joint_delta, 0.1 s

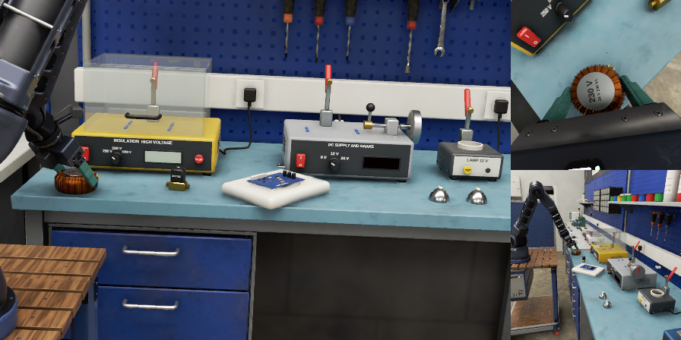R joints -42 29 57 139 73 -45 130, 203 479 33, 34 51 -79, 83 -56 0, 87. Camera 588 -1083 483, 1 97 -26, 100 0 5

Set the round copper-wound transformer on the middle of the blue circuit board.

R523447519490574530450483
